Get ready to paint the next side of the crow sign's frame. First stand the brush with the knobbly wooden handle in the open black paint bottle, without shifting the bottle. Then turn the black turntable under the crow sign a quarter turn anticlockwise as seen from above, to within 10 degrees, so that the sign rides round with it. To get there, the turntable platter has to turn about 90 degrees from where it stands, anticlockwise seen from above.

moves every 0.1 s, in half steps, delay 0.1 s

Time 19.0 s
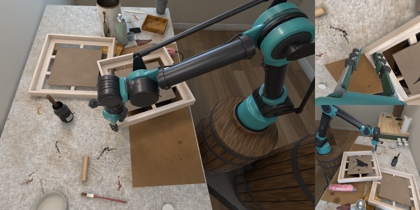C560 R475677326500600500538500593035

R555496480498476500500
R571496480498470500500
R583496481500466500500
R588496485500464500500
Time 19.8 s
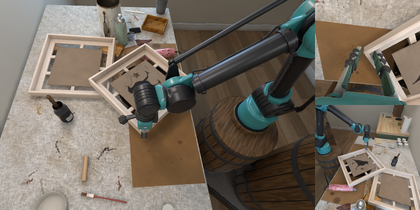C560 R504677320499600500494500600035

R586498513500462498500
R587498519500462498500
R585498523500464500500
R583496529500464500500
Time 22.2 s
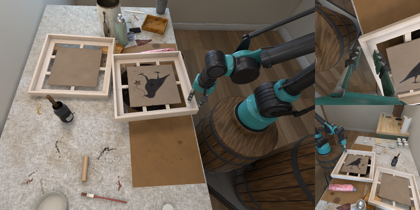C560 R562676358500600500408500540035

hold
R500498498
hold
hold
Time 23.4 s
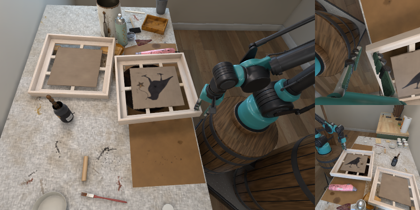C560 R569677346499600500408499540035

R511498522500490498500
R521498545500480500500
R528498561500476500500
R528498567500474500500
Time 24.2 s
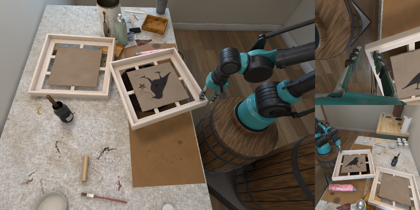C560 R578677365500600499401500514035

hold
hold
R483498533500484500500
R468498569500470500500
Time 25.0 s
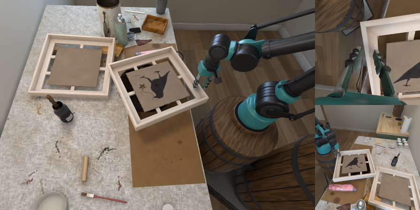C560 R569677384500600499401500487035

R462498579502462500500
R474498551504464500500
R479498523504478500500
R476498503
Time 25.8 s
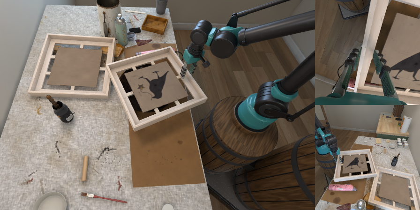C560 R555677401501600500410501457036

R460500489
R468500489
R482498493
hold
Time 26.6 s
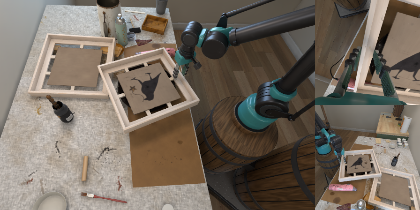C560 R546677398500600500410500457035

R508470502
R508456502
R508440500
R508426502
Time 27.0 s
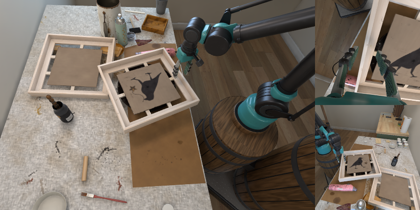C560 R547672398500600500410500457060

R508420502
R506420500
R504432500
R504448500
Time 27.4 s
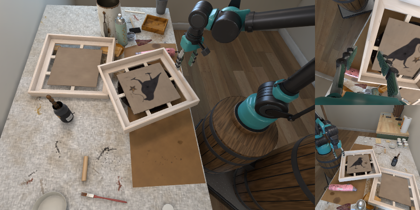C560 R548655399500600500410500457060

R502472500
R500490500
hold
hold
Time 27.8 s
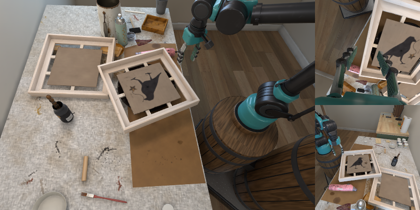C560 R549648399500600500410500457060

hold
hold
hold
hold
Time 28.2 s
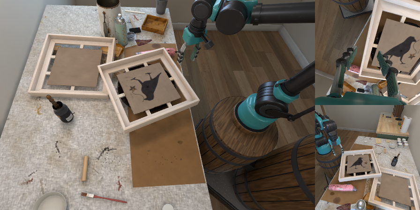C560 R549649399500600500410500457060

hold
hold
hold
hold
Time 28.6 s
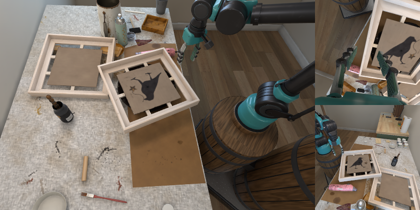C560 R549649399500600500410500457060

hold
hold
hold
hold
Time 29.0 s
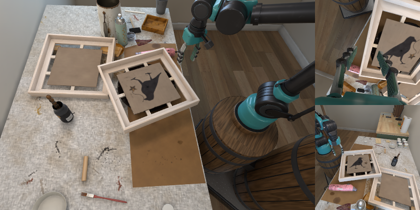C560 R549649399500600500410500457060

done
